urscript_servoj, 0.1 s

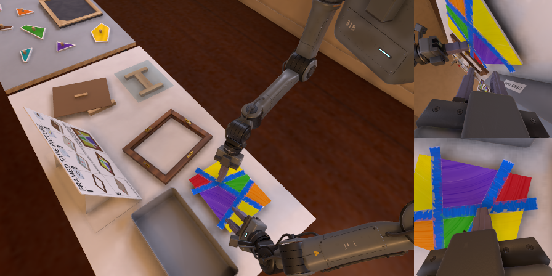R joints 2 -5 -22 76 -8 -50 -11, 478 13 40, 39 32 -86, 64 -77 0, 0. L joints 47 39 -89 57 -24 42 -106, 509 182 90, 13 -85 -52, 65 47 -60, 34. Torso joints 564. Base. Camera 743 437 960, -25 -54 -80, -93 36 4
servoj([0.0290, -0.0920, -0.3851, 1.3344, -0.1363, -0.8805, -0.1942]) # right
rq_move(255) # right
servoj([0.8177, 0.6892, -1.5556, 1.0009, -0.4135, 0.7291, -1.8558]) # left
rq_move(163) # left
set_torso([0.564])
set_base([0.000, 0.000, 0.0000])

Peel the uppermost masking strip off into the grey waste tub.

servoj([-0.0335, -0.0604, -0.3697, 1.4015, -0.1578, -0.8908, -0.1909]) # right
servoj([0.8153, 0.6922, -1.5540, 1.0071, -0.4125, 0.7254, -1.8549]) # left
set_base([0.000, 0.000, -0.0003])
